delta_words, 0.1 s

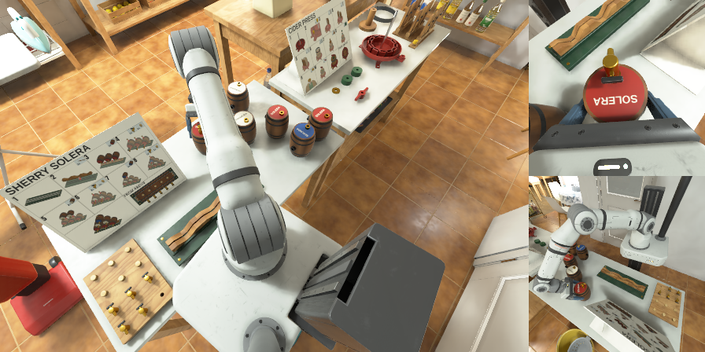R -245 750 610, 4 77 -64, -100 0 -5, 98. Base. Head -55 61. Camera 833, 0 87 49, 100 0 0

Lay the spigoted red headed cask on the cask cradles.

R up 3 close 10 B500500500
